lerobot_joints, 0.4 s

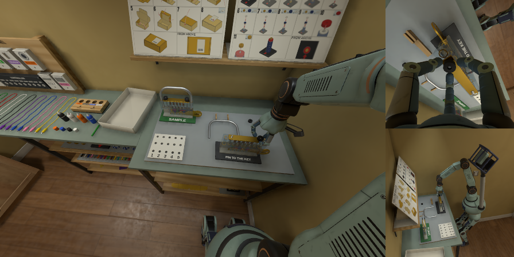R joints 8 6 116 1 49 -123, 391 -57 178, 1 0 -100, -41 91 -1, 33, tips 0 -25 147, 21 12 146, -21 12 147. Torso joints 274. Base. Camera 47 217 665, 60 6 -80, 10 -100 0
{"j1.pos": 8.2, "j2.pos": 6.4, "j3.pos": 115.6, "j4.pos": 1.3, "j5.pos": 49.5, "j6.pos": -123.4, "grip.pos": 23, "thumb_x.pos": 0.0, "thumb_y.pos": -24.7, "thumb_z.pos": 146.6, "index_x.pos": 21.1, "index_y.pos": 12.3, "index_z.pos": 146.2, "middle_x.pos": -21.1, "middle_y.pos": 12.2, "middle_z.pos": 146.6, "t1.pos": 273.7, "forward.pos": 0.0, "left.pos": 0.0, "turn_left.pos": 0.0}

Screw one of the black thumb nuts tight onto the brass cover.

{"j1.pos": 8.4, "j2.pos": 6.4, "j3.pos": 115.7, "j4.pos": 1.6, "j5.pos": 49.3, "j6.pos": -166.5, "grip.pos": 14, "thumb_x.pos": 0.0, "thumb_y.pos": -17.1, "thumb_z.pos": 146.7, "index_x.pos": 15.3, "index_y.pos": 9.1, "index_z.pos": 146.2, "middle_x.pos": -14.8, "middle_y.pos": 9.0, "middle_z.pos": 146.7, "t1.pos": 273.7, "forward.pos": 0.0, "left.pos": 0.1, "turn_left.pos": 0.0}
